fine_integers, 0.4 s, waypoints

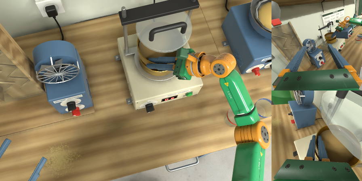R 531 -117 193, 48 67 -57, 85 -53 9, 8. L 331 252 328, 77 -64 -7, -64 -74 -23, 80. Camera 188 20 989, 32 -8 -94, -26 -97 -1
53125,-11679,19272,-21446,-12546,-11902,792,33072,25181,32845,18738,-9347,18962,8000

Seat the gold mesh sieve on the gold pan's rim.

52963,-11752,18612,-21445,-12575,-11937,36,33060,25206,32843,18733,-9354,18974,8000
